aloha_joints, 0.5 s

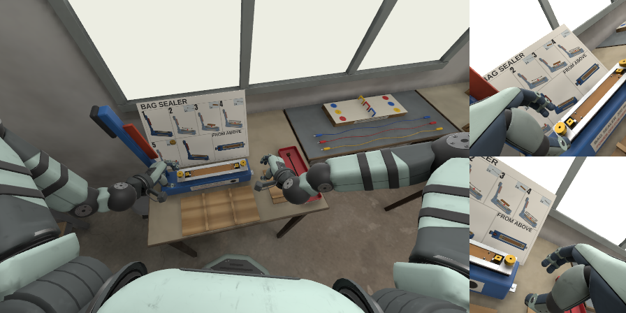R joints 97 37 51 128 21 61 -22, 456 -74 168, 21 34 -92, 98 -7 19, 44, tips 13 11 104, 20 68 105, 6 68 105, -9 34 55. L joints 120 41 -14 135 -52 39 -64, 408 236 169, 21 -34 -92, -98 -7 -20, 44, tips 13 -11 104, 20 -67 106, 5 -67 106, -8 -34 55. Torso joints 839. Base. Head 4 57. Camera 124 6 759, 54 4 -84, 7 -100 0
[2.100, 0.722, -0.251, 2.357, -0.912, 0.683, -1.118, 0.54, 0.013, -0.011, 0.104, 0.020, -0.067, 0.106, 0.005, -0.067, 0.106, -0.008, -0.034, 0.055, 1.693, 0.640, 0.886, 2.232, 0.359, 1.058, -0.375, 0.55, 0.013, 0.011, 0.104, 0.020, 0.068, 0.105, 0.006, 0.068, 0.105, -0.009, 0.034, 0.055, 0.839, 0.000, 0.000, 0.000, 0.069, 0.994]

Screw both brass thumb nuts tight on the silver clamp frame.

[2.010, 0.934, -0.275, 2.337, -1.111, 0.415, -1.392, 0.58, 0.013, -0.010, 0.104, 0.020, -0.069, 0.106, 0.005, -0.069, 0.106, -0.008, -0.034, 0.055, 1.552, 0.918, 0.619, 2.320, -0.700, 0.820, -1.376, 0.58, 0.013, 0.010, 0.104, 0.020, 0.069, 0.105, 0.006, 0.069, 0.105, -0.009, 0.034, 0.055, 0.838, 0.000, 0.000, 0.000, 0.069, 0.994]
